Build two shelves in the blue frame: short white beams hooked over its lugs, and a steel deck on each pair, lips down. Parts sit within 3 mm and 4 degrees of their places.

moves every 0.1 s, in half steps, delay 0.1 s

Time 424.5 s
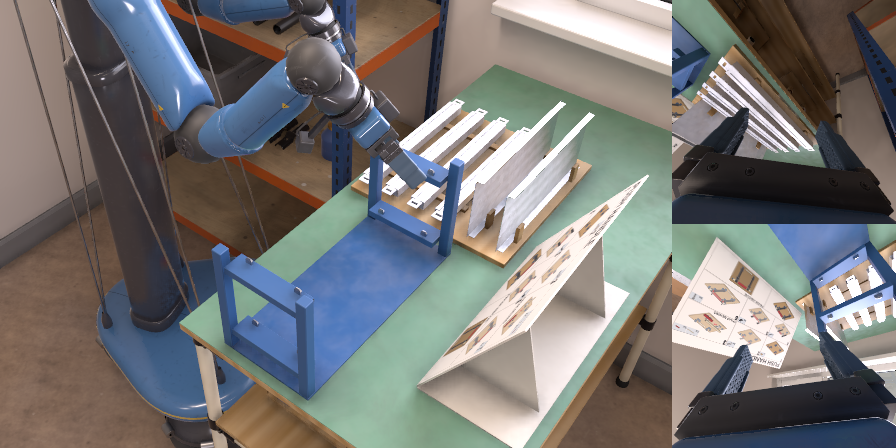C543 R522685479559580510469511595094e440692508 L510732598545588482499521598094e423702654

R500500498500498500500 B502501450
B503501441
B503500435
B503500430
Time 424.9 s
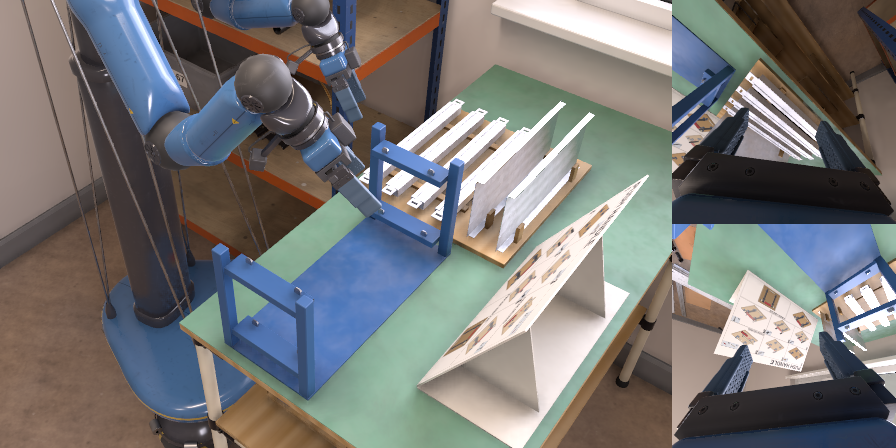C543 R503685461560580500485511598094e425692503 L510732580541588475515521597094e434702649

B503501427
B504501425
B504501425
B504501427
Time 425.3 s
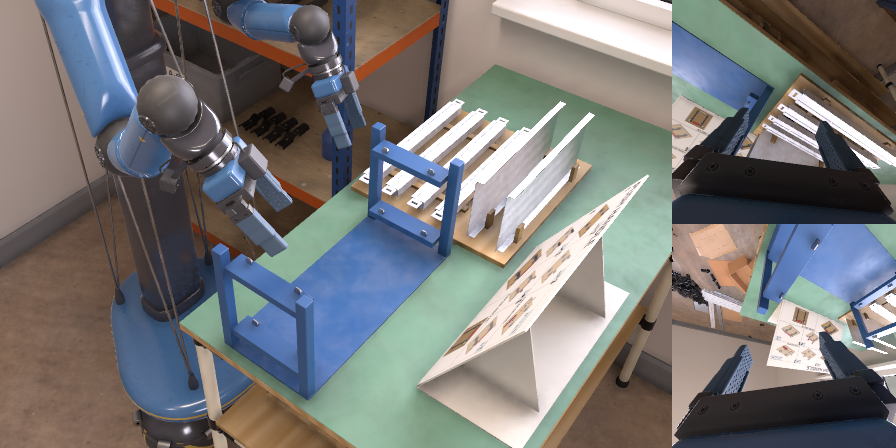C543 R471685441558580487507511599094e405692500 L505732556534588466536521591094e447702641

B503501432
B503500438
B502500445
B502500454
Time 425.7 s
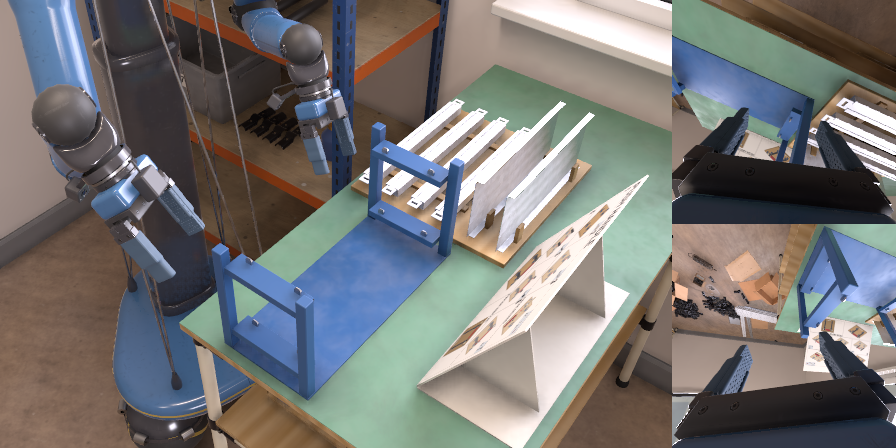C543 R439685431554580475527511596094e388692501 L496732536527588460554521581094e456702631

B502500464
B501500476
B500501487
hold
